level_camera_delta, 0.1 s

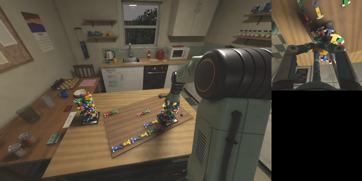R 251 486 472, 0 100 0, 48 0 88, 17, tips 0 -17 145, 14 8 144, -15 8 144. Base. Head -25 35. Camera 1573, 0 57 82, 100 0 0

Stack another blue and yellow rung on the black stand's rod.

R500497500500500500505t500498500i502502500m498502500 B500500500 E501500
